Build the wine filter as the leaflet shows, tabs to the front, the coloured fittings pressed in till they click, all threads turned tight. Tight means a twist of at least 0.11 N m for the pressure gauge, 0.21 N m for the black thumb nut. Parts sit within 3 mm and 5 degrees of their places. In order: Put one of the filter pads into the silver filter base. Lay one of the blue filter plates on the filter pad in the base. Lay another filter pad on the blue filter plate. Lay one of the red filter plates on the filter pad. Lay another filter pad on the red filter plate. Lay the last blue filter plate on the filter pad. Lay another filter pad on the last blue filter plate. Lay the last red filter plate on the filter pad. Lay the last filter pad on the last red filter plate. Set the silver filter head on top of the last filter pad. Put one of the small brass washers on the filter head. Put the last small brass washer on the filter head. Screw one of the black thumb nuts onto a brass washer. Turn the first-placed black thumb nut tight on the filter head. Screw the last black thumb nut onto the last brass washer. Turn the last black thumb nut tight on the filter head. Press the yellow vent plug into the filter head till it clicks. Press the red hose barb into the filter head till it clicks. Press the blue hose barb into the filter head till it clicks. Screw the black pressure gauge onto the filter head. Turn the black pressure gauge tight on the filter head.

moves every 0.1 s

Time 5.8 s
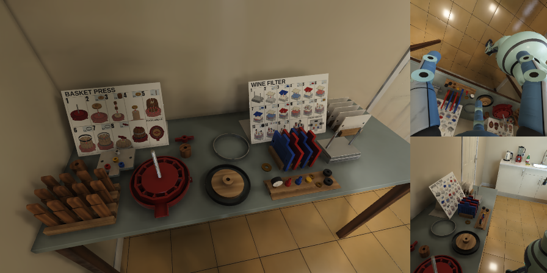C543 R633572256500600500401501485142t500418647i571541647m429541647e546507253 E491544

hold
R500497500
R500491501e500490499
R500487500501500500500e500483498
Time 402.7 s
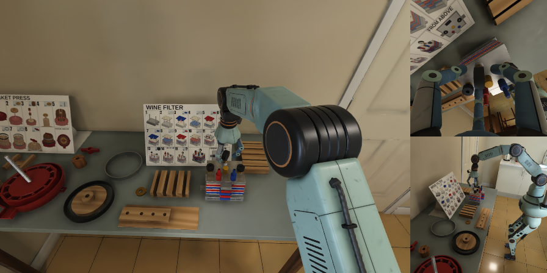C539 R523633389500600500543500410052t500467646i529517646m469518646e541544307 E501540

hold
hold
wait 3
R500500500500497500500
R500500500500476500500
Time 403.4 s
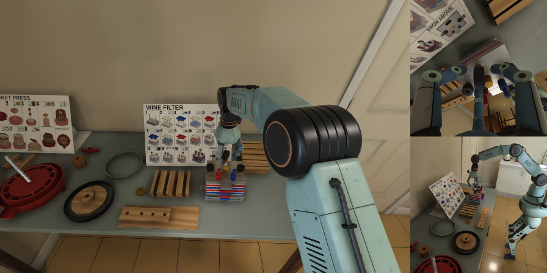C539 R523633389500600500545500411050t500467646i529517646m471516646e541544307 E501540

R500500500500454500500
R500500500500445500500
R500500500500443500500
R500500500500443500500
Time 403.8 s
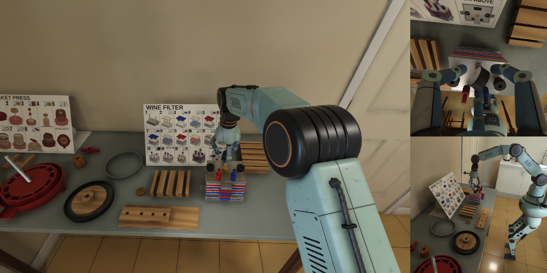C539 R523633389500600500594500467050t500467646i529517646m471516646e541544307 E501540

R500500500500442500500
R500500500500442500500
R500500500499442500500
R500500500499441500500
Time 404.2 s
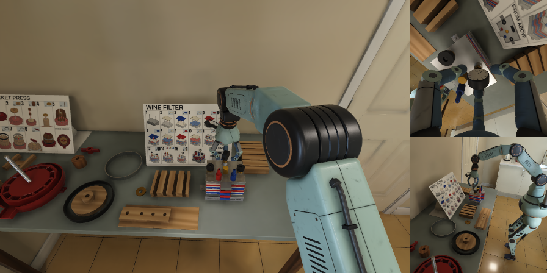C539 R523633389500600500586500550050t500467646i529517646m471516646e541544307 E501540

R500500500499442501500
R500500500500442501500
R500500500500442500500
R500499500500442500500
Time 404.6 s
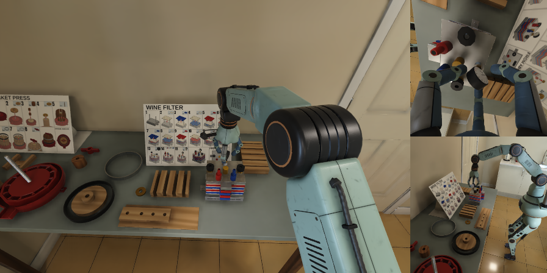C539 R523633389500600500516500599050t500467646i529517646m471516646e541544307 E501540

R500500500500443500500
R500500500500442500500
R500500500499442500500
R500500500499441500500
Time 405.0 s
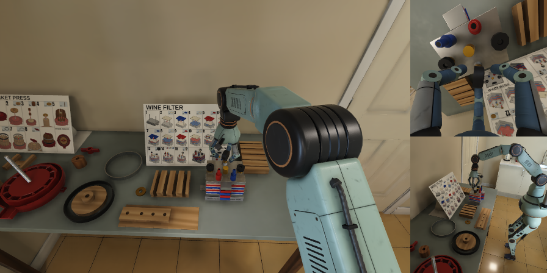C539 R523633389500600500435500576050t500467646i529517646m471516646e541544307 E501540

R500500500500443500500
R500500500500442500500
R500500500500442500500
R500500500500442500500
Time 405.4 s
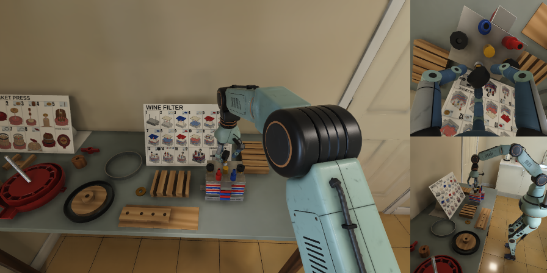C539 R523633389500600500400500499050t500467646i529517646m471516646e541544307 E501540

R500500500500442500500t500504500i496498500m504498500
R500500500499442500500
R500500500499446500500i496498500
R500500500500467500500t500503500i496497500m503498500
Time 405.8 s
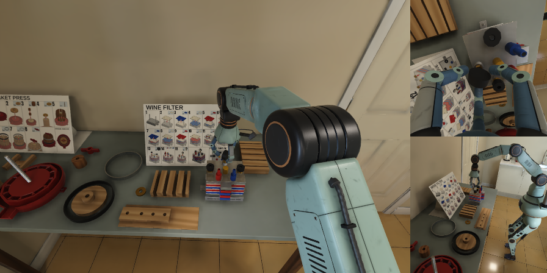C539 R523633389500600500435500424043t500471646i525515646m475515646e541545307 E501540

R500500500500489500500t500503500m503498500
R500500500500498500500t500503500i496497500m503498500
Rt500504500i496498500m503498500
Rt500498500i496498500m503498500
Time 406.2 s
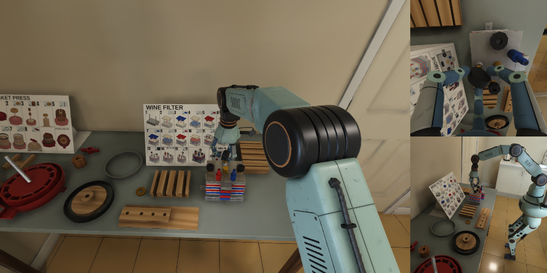C539 R523633389500600500443500418035t500474646i521512646m478513646e541545307 E501540

Ri496498500m503498500
Rt500498500i496498500m503498500
Ri496498500m503498500
Rt500499500i496498500m503498500
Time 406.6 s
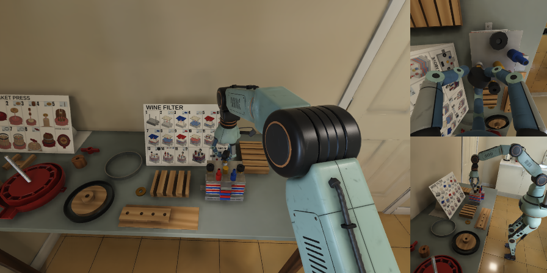C539 R523633389500600500443500418031t500471646i517510647m481510646e541545307 E501540

Rt500501500i499499499m501500500
Rt500505498i493496496m506497497
Rt500512496i485491492m513493493
Rt500516494i480489488m518490489
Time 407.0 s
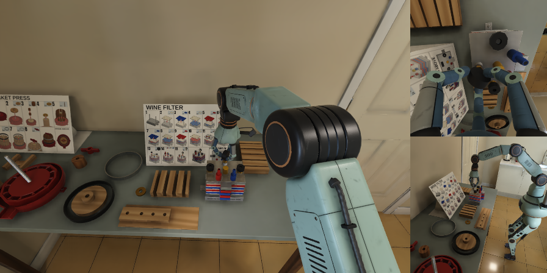C539 R523633389500600500443500418024t500474645i516509646m485508645e541545307 E501540

R499499500500511500500t500511496i484491491m512493493
R499499500501532500500m511494494
R499499500501547500500t500511496i484491491m512493494
R499499500500552500500t500513495i481490489m515492492
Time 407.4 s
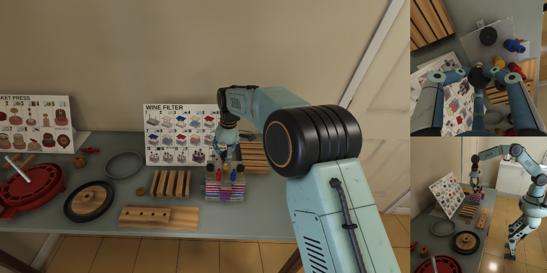C539 R523633389500600500415500447023t500475645i515508645m486508644e541544307 E501540

R499499500500552500500t500515493i479489487m517491490
R499499500500552500500t500516493i478489486m518491489
R499499500500552500500m517491489
R499499500500551500500
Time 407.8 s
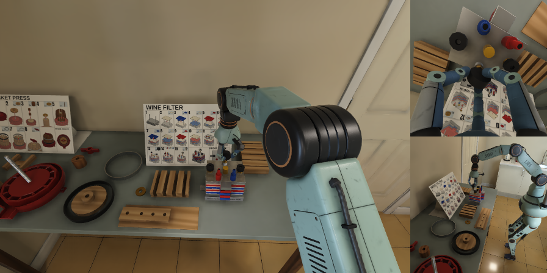C539 R523633389500600500402500521022t500475645i515507645m486507644e541544307 E501540

R499499500501552500500
R499499501501552500500
R499499501500552500500
R499499501500553500500
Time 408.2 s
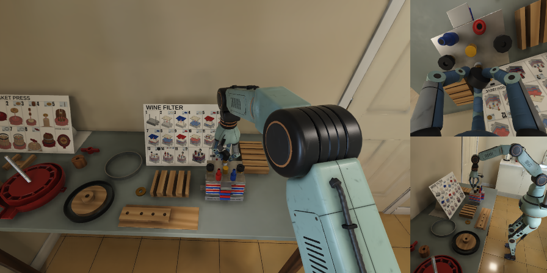C539 R523633389500600500445500584022t500475645i514507645m486507644e541544307 E501540

R499499501500552500500
R499499501500552500500
R500499501500551500500t500517492i480490487m518493489
R500499501501552500500
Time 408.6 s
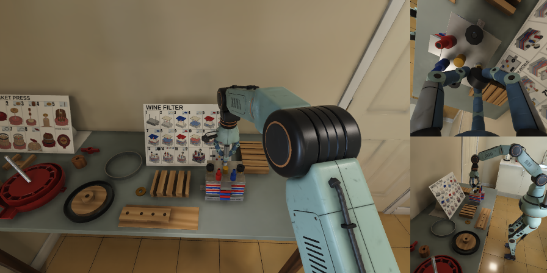C539 R523633389500600499519501598022t500475645i514508645m486507644e541545308 E501540

R500499501501552499500
R500499501500552499500
R500499501500553500500
R500499501501552500500
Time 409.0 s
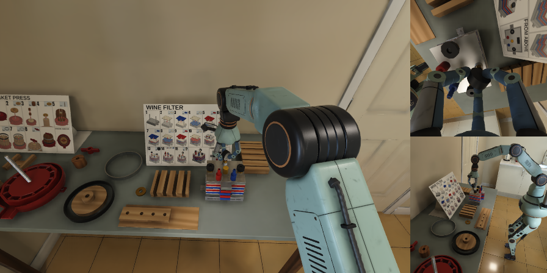C539 R523634389500600500583500556022t500475645i514508645m485507644e541545307 E501540

R500499501501543500500
R500499501500530500500
R500499501500520500500
R500499501500516500500
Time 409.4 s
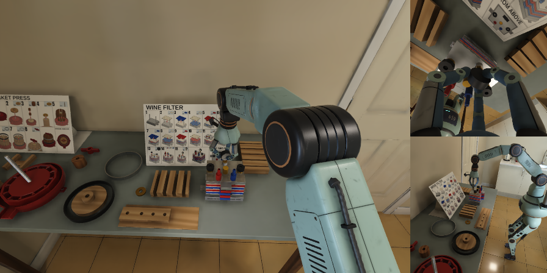C539 R523634389500600500599500511022t500476645i514508645m486508644e541545307 E501540

R500499501500516500500
R501499501500516500500
R501499501500514500500
R501499501500510500500
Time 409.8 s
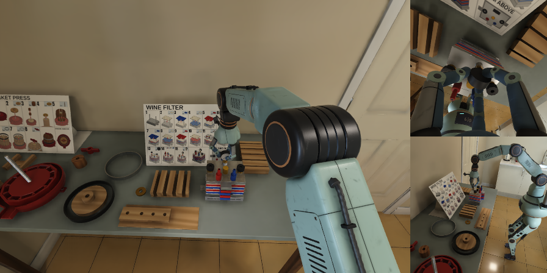C539 R523634389500600500599500489022t500476645i515508645m487509644e541545308 E501540

R501499501501507500500t500515493i478489486
R501499501501506500500
R501499501500506500500
R501499501500506500500i476491486m516490490
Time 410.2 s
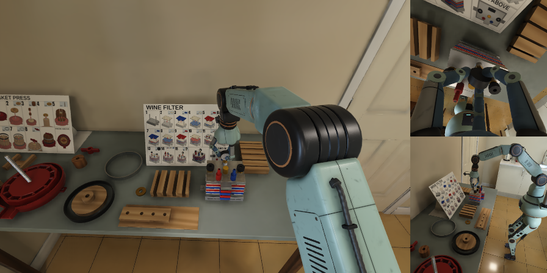C539 R523634389500600500598500481022t500476645i516507645m488509644e541544307 E501540

R501499501500506500500
R500500500500500500500
hold
Rt500515494i475492486m514489491
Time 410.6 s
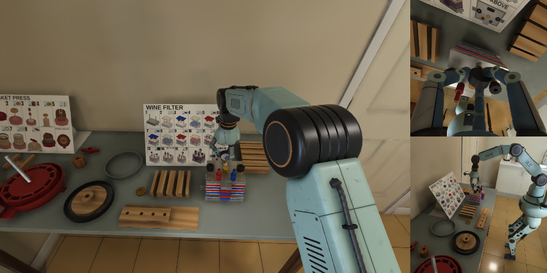C539 R523634388500600500598500480022t500476645i516507645m488509644e541544307 E501540

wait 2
Rt500514494i476491486m514489491
Rt500507497i488497494m507494496
Rt500499500i500500501m500501500
Rt500498500i502501500m498501500
Rt500496500i503502500m496502500
Rt500493501i509507500m489505501
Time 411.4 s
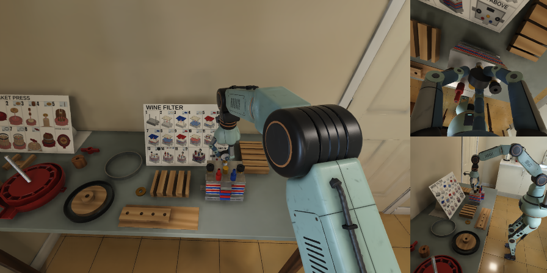C539 R523634388500600500598500479029t500472645i520508646m485511644e541544307 E501540

Rt500492501i510509500m488505502
Rt500497501i507506501
Rt500501500m495502501
hold
Rt500501500
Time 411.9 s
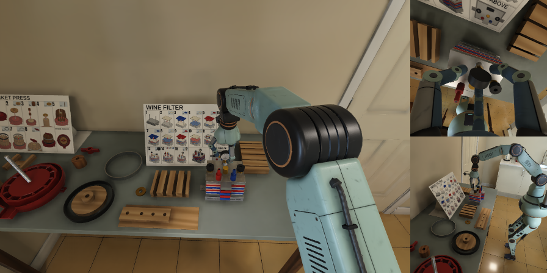C539 R523634388500600500598500479047t500468646i528515647m474516646e541544307 E501540

hold
Ri499500500m499500501
hold
R500498500m499500500
R500494500
R500487500
R500480500
